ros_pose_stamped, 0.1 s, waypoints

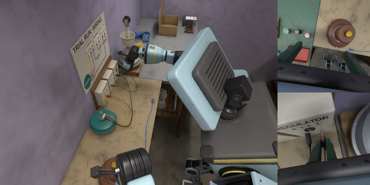R 703 -515 83, 48 -1 -88, 0 -100 1, 13. L 454 295 298, 25 0 -97, -1 -100 -1, 110. Base. Camera 346 452 922, 16 -67 -72, -98 -22 -2
right_pose: {position: {x: 0.7026, y: -0.5146, z: 0.0825}, orientation: {x: 0.969, y: 0.003, z: 0.247, w: 0.006}}
right_gripper: {position: 0.0128}
left_pose: {position: {x: 0.4535, y: 0.2954, z: 0.2980}, orientation: {x: -0.992, y: 0.006, z: -0.126, w: 0.002}}
left_gripper: {position: 0.1100}
base: {forward: 0.0000, left: 0.0000, turn_left: 0.000}

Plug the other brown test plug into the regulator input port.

right_pose: {position: {x: 0.7083, y: -0.5133, z: 0.0825}, orientation: {x: 0.968, y: 0.001, z: 0.252, w: 0.003}}
right_gripper: {position: 0.0000}
left_pose: {position: {x: 0.4537, y: 0.2951, z: 0.2981}, orientation: {x: -0.992, y: 0.006, z: -0.126, w: 0.002}}
base: {forward: 0.0003, left: -0.0002, turn_left: 0.000}
